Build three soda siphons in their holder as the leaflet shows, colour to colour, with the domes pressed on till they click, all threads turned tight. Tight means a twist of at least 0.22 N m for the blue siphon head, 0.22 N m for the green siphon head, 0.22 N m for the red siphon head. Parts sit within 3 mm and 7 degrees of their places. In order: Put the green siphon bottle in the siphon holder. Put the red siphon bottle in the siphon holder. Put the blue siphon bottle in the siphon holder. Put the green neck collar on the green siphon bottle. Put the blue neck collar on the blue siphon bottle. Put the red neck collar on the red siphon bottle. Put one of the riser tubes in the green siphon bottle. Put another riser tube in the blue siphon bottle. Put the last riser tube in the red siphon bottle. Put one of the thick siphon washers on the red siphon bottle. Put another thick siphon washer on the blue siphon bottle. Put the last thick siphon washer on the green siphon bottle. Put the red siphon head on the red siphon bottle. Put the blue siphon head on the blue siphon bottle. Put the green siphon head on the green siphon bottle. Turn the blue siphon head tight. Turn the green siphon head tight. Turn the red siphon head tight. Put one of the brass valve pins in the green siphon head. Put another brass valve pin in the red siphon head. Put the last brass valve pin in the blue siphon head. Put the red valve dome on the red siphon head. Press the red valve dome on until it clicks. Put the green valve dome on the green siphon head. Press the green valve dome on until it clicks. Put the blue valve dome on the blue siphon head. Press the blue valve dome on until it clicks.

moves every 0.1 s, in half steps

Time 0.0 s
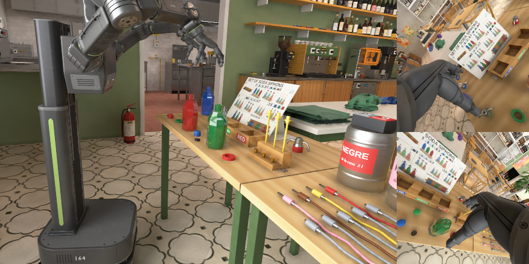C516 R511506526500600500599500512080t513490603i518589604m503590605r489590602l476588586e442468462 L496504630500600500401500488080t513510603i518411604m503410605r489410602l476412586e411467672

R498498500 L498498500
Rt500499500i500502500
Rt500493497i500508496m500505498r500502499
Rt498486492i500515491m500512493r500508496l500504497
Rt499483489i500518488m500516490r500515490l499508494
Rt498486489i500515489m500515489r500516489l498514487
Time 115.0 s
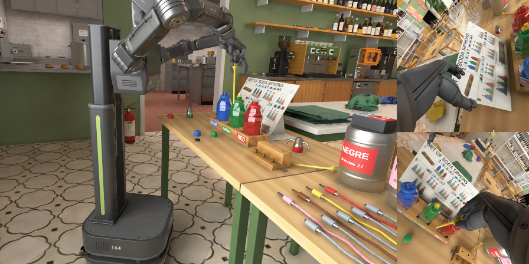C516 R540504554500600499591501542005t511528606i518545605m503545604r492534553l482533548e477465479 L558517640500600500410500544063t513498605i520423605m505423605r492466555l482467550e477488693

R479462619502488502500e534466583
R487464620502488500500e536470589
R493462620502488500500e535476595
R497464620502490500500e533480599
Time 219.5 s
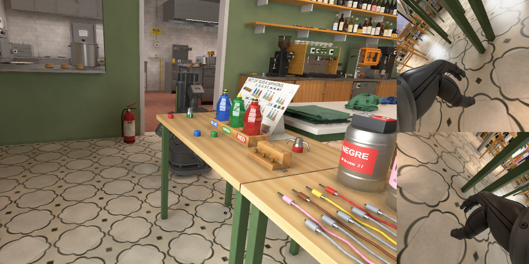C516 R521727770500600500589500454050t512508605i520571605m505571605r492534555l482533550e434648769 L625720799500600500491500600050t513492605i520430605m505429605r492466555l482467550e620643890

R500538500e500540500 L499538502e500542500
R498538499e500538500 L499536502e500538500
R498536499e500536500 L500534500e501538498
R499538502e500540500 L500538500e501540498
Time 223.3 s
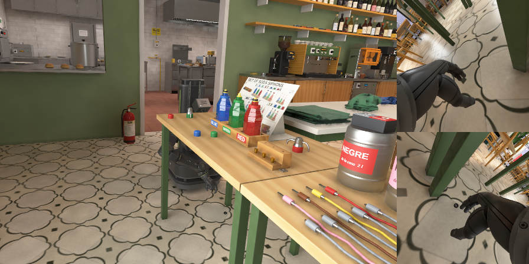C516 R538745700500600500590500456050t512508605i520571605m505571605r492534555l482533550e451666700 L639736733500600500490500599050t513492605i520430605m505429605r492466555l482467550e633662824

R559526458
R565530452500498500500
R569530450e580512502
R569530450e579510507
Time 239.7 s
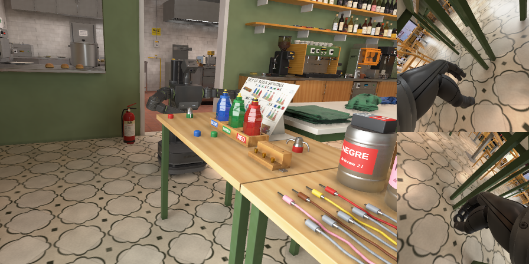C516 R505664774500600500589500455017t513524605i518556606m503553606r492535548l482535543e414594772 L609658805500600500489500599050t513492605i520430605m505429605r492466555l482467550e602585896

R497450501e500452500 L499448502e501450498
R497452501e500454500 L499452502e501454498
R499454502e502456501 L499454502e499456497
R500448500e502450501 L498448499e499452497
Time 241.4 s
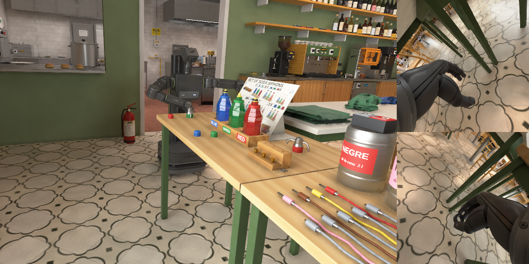C516 R505642774500600500589500455017t513524605i518556606m503553606r492535548l482535543e414572772 L609636805500600500489500599050t513492605i520430605m505429605r492466555l482467550e602562896

R499470502e500472500 L499470502e499470497
R498458499e502458501 L497458501e500456496
R498450499e503450499 L497448501e499450497
R498438499e500442500 L497438501e500446500
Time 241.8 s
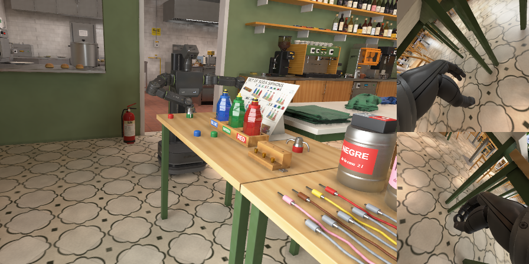C516 R505635773500600500589500455017t513524605i518556606m503553606r492535548l482535543e414565772 L609628805500600500489500599050t513492605i520430605m505429605r492466555l482467550e602556896

R499432502e498440499 L499432502e501444503
R499436502e498442499 L499436502e500446500
R499444502e500446500 L497442501e501448498
R497448501e500448500 L497446501e499448497
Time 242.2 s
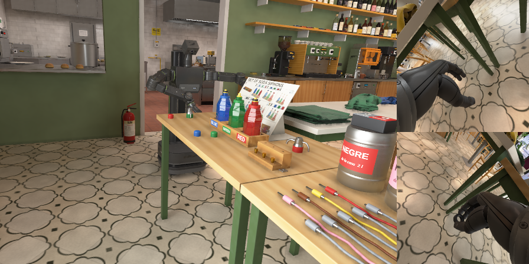C516 R505624773500600500589500455017t513524605i518556606m503553606r492535548l482535543e414555772 L609617805500600500489500599050t513492605i520430605m505429605r492466555l482467550e602546896

R497448501e500448500 L497446501e500446496
R497446501e500446500 L500444500e499448497
R499444502e503446499 L500444500e499448497
R499444502e503446499 L499446502e499448497
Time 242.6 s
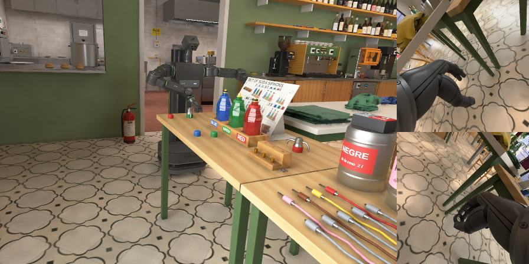C516 R505614774500600500589500455017t513524605i518556606m503553606r492535548l482535543e414545772 L609608805500600500489500599050t513492605i520430605m505429605r492466555l482467550e602536896

R500446500e503448499 L497444501e499446497
R498448499e500448500 L497446501e499448497
R497446501e500446500 L497444501e499446497
R497444501e500446500 L497444501e499446497
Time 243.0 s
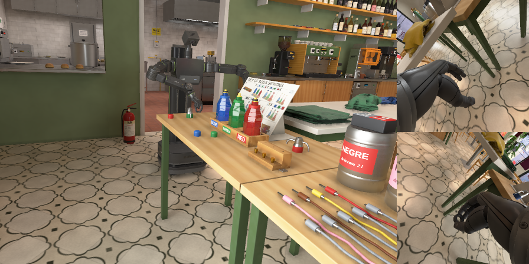C516 R505605773500600500589500455017t513524605i518556606m503553606r492535548l482535543e414536772 L609598805500600500489500599050t513492605i520430605m505429605r492466555l482467550e602527896

R499444502e500446500 L497444501e500446496
R499446502e503446499 L499444502e500446496
R499446502e503446499 L499444502e499446497
R497448501e500448500 L497446501e500446496
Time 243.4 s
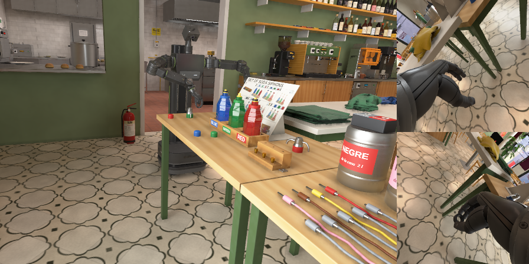C516 R505595773500600500589500455017t513524605i518556606m503553606r492535548l482535543e414526772 L609589805500600500489500599050t513492605i520430605m505429605r492466555l482467550e602517897

R497452501e502452501 L497454501e501448494
R497464501e502460501 L497462501e501454491
R499476502e503472499 L499476502e499470495
hold
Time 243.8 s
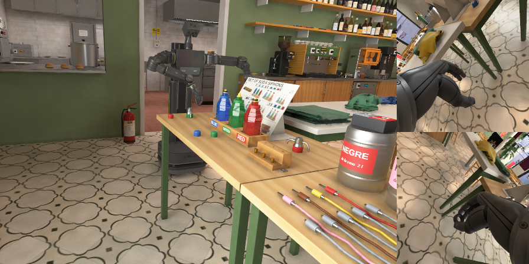C516 R505589774500600500589500455017t513524605i518556606m503553606r492535548l482535543e414518773 L609583805500600500489500599050t513492605i520430605m505429605r492466555l482467550e602509896

L497494501
hold
hold
hold
hold
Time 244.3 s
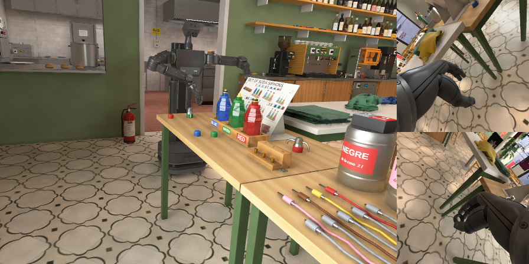C516 R505589774500600500589500455017t513524605i518556606m503553606r492535548l482535543e415518772 L609583805500600500489500599050t513492605i520430605m505429605r492466555l482467550e602508896

R492484498500502500500 L494482499
R488468493500504500500 L489466496
R481446489500506500500 L479440492
R476426486500508500500 L471420490
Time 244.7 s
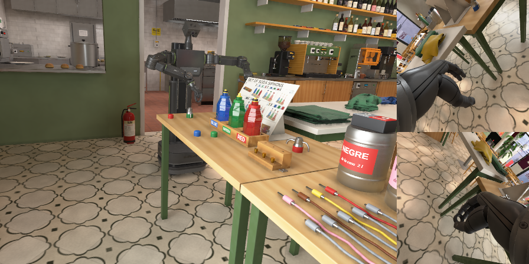C516 R503583772500600500588500453017t513524605i518556606m503553606r492535548l482535543e412515773 L607576804500600500489500599050t513492605i520430605m505429605r492466555l482467550e602507897

R469406482500510500500 L462396485
R464390479500512500500e457434507 L458384485
R461382475500512500500e455430513 L456376484e501484498
R461380475500514500500e453432517 L456374484e498472492
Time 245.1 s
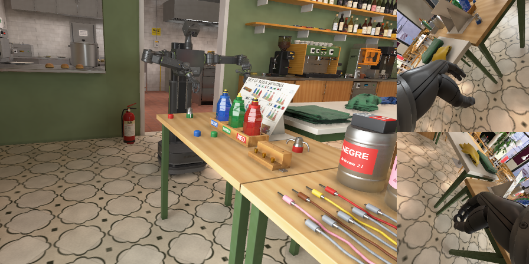C516 R497564768500600500585500447017t513524605i518556606m503553606r492535548l482535543e405505774 L600556801500600500489500599050t513492605i520430605m505429605r492466555l482467550e602504898

R460382477500514500500e458440520 L456374484e499470486
R462380478500514500500 L456372484500500500500e500462477
R463378476500512500500 L455372483e499460467
R461380475500512500500 L456376484e498460464
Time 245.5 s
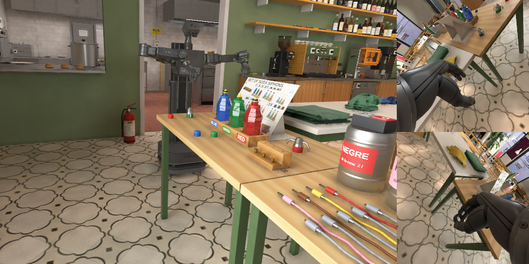C516 R491542763500600500580500440017t513524605i518556606m503553606r492535548l482535543e397494778 L592533797500600500489500599050t513492605i520430605m505429605r492466555l482467550e602498895

R461380475500514500500 L460386486e497462466
R462384478500514500500 L466402487e496464467
R467394481500512500500 L473426491e495468474
R471410483502510501500 L481448493
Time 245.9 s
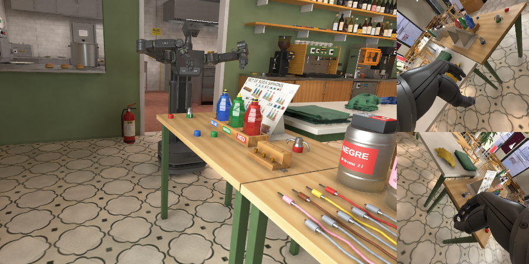C516 R485522759501600500575499434017t513524605i518556606m503553606r492535548l482535543e392487782 L587517795500600500489500599050t513492605i520430605m505429605r492466555l482467550e601492890

R478432487501508503500 L489472498
R484452491 L496488500
R493472496
R496488500
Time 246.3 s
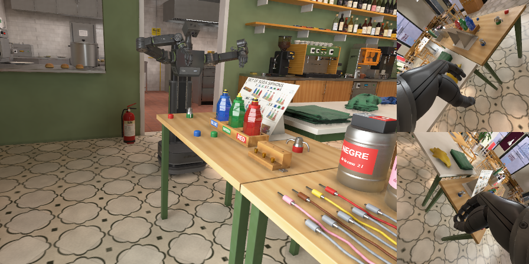C516 R482514757500600500573501431017t513524605i518556606m503553606r492535548l482535543e391484784 L586514795500600500489500599050t513492605i520430605m505429605r492466555l482467550e601490889

L499498502
hold
hold
hold
B500498501
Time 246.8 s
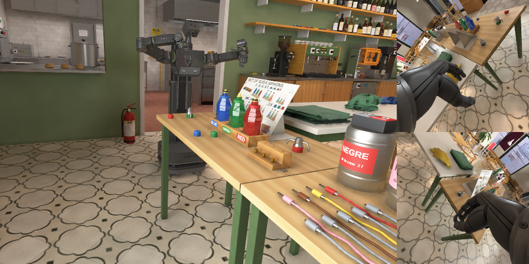C516 R482514757500600500573501431017t513524605i518556606m503553606r492535548l482535543e391484784 L586514795500600500489500599050t513492605i520430605m505429605r492466555l482467550e601490889

B499493503
B499488506
B498483509
B498479511
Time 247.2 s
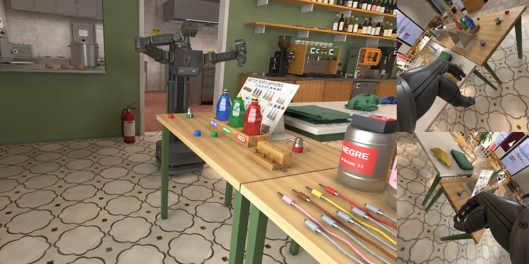C516 R479514756499600500574501433017t513524605i518556606m503553606r492535548l482535543e388484781 L582514795500600500487500599050t513492605i520430605m505429605r492466555l482467550e596490889

B497474513
B497470515
B496465517
B496461519
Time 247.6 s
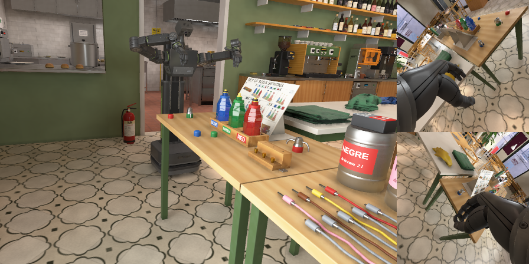C516 R472514752499600500577501437017t513524605i518556606m503553606r492535548l482535543e381484773 L573515797500600500482500598050t513492605i520430605m505429605r492466555l482467550e584490891

B495457521
B495453523
B495449525
B495446527
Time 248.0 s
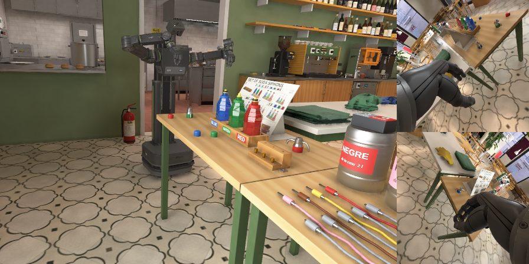C516 R461514746499600500582501442017t513524605i518556606m503553606r492535548l482535543e369484761 L559514798500600500475500597050t513492605i520430605m505429605r492466555l482467550e564490892

B495443528
B494440530
B494437531
B494434532
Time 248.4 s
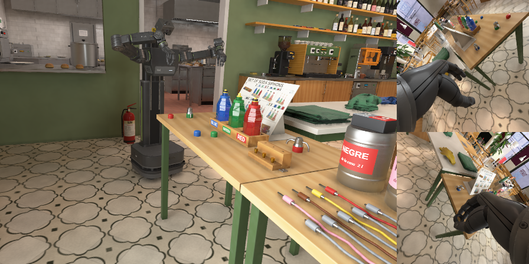C516 R449514737499600500587501450017t513524605i518556606m503553606r492535548l482535543e356484744 L541514797500600500466500594050t513492605i520430605m505429605r492466555l482467550e538490892

B494432533
B494430535
B494429536
B493428536
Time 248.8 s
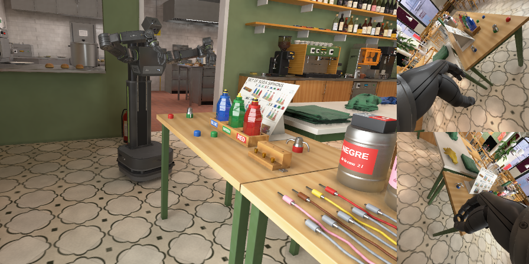C516 R436514725499600500592501460017t513524605i518556606m503553606r492535548l482535543e343484722 L521514795500600500457500590050t513492605i520430605m505429605r492466555l482467550e508490889

B493427536
B494426536
B494426537
B493426537
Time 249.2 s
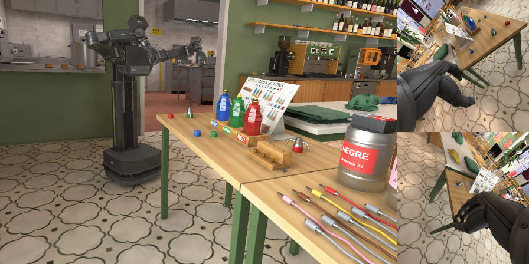C516 R423514711499600500595501470017t513524605i518556606m503553606r492535548l482535543e331484698 L500514790500600500447500585050t513492605i520430605m505429605r492466555l482467550e477490882

B493426537
B494426536
B494427535
B493429535
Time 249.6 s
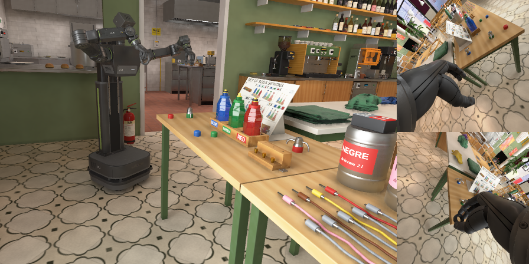C516 R412514695500600500598500481017t513524605i518556606m503553606r492535548l482535543e322484673 L480514782500600500438500578050t513492605i520430605m505429605r492466555l482467550e446490871

B493431535
B494433534
B494435532
B494437531
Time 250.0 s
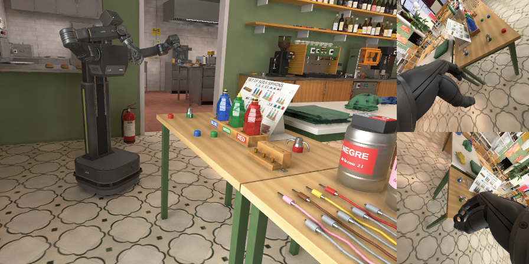C516 R404514681500600500600500491017t513524605i518556606m503553606r492535548l482535543e316484649 L462514774500600500430500572050t513492605i520430605m505429605r492466555l482467550e419490859

B495439530
B495442528
B495446526
B495450525
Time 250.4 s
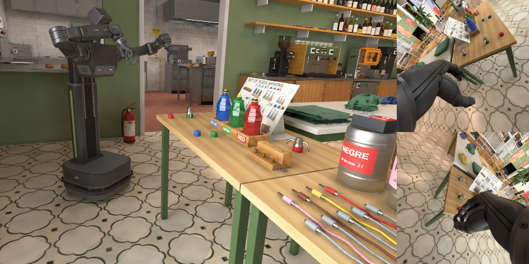C516 R398514667500600500600500499017t513524605i518556606m503553606r492535548l482535543e313484627 L448514765500600500424500565050t513492605i520430605m505429605r492466555l482467550e398490846

B495453524
B495457522
B496461519
B497465517
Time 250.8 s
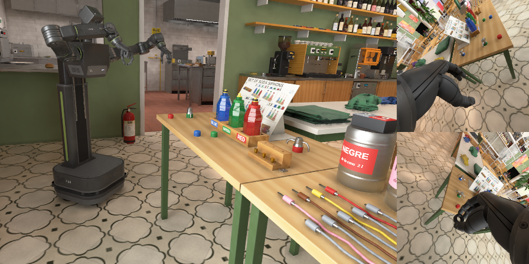C516 R394514658500600500600500506017t513524605i518556606m503553606r492535548l482535543e313484612 L438514759500600500420500561050t513492605i520430605m505429605r492466555l482467550e382490836

B497470515
B497475513
B497479510
B498483508
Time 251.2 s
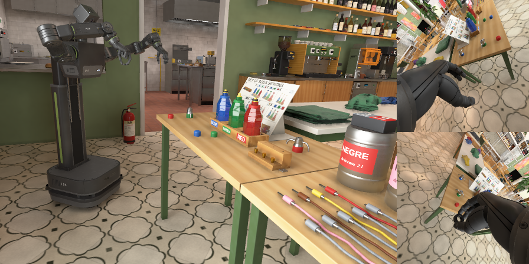C516 R392514652500600500600500509017t513524605i518556606m503553606r492535548l482535543e312484602 L433514754500600500418500558050t513492605i520430605m505429605r492466555l482467550e373490829

B499488506
B499493504
hold
B502496502
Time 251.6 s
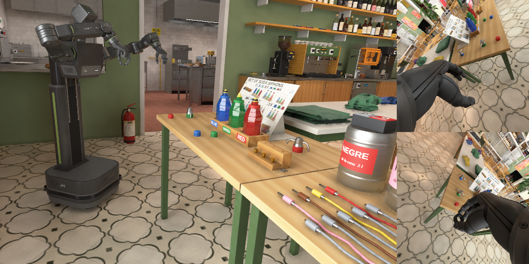C516 R392514650500600500599500510017t513524605i518556606m503553606r492535548l482535543e313484599 L431514753500600500418500557050t513492605i520430605m505429605r492466555l482467550e370490826

B505491505
B507484510
B510477513
B513471516
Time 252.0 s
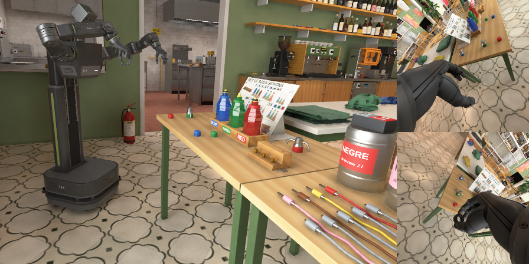C516 R395514645500600500599501514017t513524605i518556606m503553606r492535548l482535543e317484593 L432514750500600500416500554050t513492605i520430605m505429605r492466555l482467550e369490821

B515466520
B517461523
B519456526
B522451528
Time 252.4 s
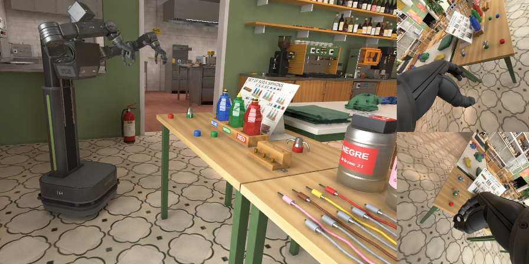C516 R403514634500600500598501521017t513524605i518556606m503553606r492535548l482535543e328484577 L432514741500600500412500548050t513492605i520430605m505429605r492466555l482467550e364490809

B524447530
B526444532
B527441535
B528439536
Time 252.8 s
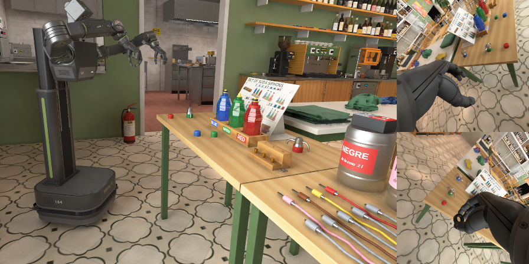C516 R416514619500600500595501531017t513524605i518556606m503553606r492535548l482535543e346484555 L434514728500600500408500539050t513492605i520430605m505429605r492466555l482467550e360490789

B529437537
B530435538
B531434539
B531434538
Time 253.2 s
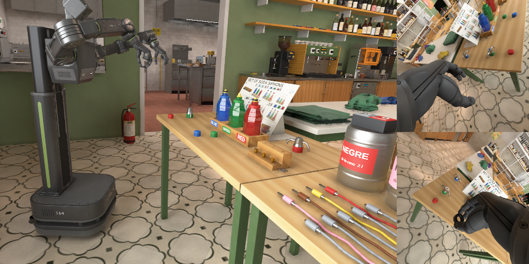C516 R432514603500600500591500541017t513524605i518556606m503553606r492535548l482535543e370484532 L437514714500600500404500528050t513492605i520430605m505429605r492466555l482467550e356490766

B530435538
B530436538
B529438537
B528440535
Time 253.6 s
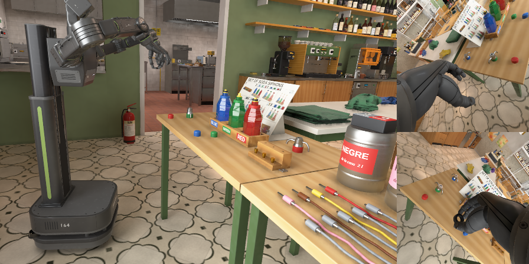C516 R450514590500600500586500552017t513524605i518556606m503553606r492535548l482535543e397484512 L442514700500600500401500517050t513492605i520430605m505429605r492466555l482467550e356490743

B526442534
B525445532
B523449530
B521453527
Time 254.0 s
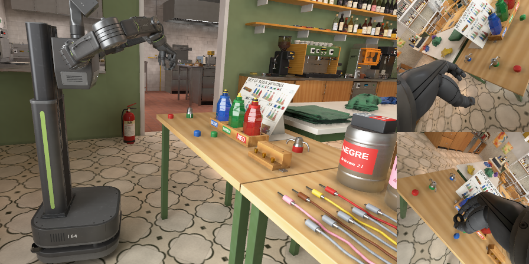C516 R466514580500600500580500559017t513524605i518556606m503553606r492535548l482535543e421484497 L448514689500600500400500507050t513492605i520430605m505429605r492466555l482467550e358490723

B519458524
B517463521
B514469519
B511474515
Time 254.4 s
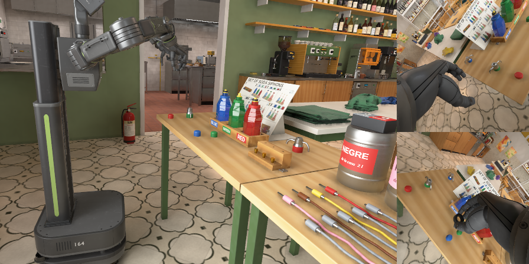C516 R477515575499600500577501564017t513524605i518556606m503553606r492535548l482535543e439484489 L452514683500600500400500501050t513492605i520430605m505429605r492466555l482467550e360490710

R495498502501500498500 B508480511
B506486508
R497498503 B504493505
B503496502
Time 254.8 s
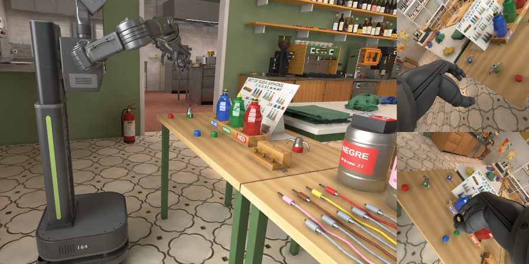C516 R481514573500600500575500566017t513524605i518556606m503553606r492535548l482535543e445484486 L454514680500600500400500499050t513492605i520430605m505429605r492466555l482467550e361490705

B506494501
B513487503
B521478505
B528471507
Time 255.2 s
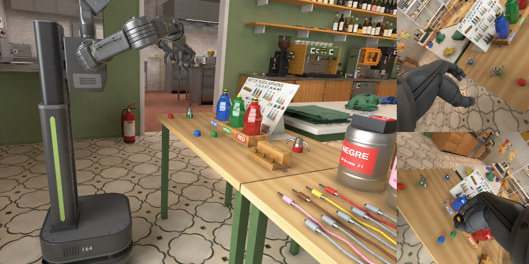C516 R489514571501600500574500567017t513524605i518556606m503553606r492535548l482535543e453484483 L460514678500600500400500498050t513492605i520430605m505429605r492466555l482467550e367490701

B535465508
B540460509
B543457510
B545455511
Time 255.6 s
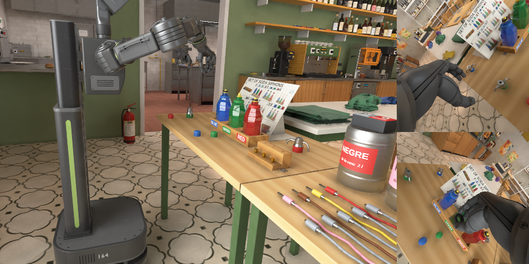C516 R512514564500600500572500569017t513524605i518556606m503553606r492535548l482535543e477484475 L480514669500600500400500495050t513492605i520430605m505429605r492466555l482467550e385490691

B547453511
B547453511
B546454510
B543457510
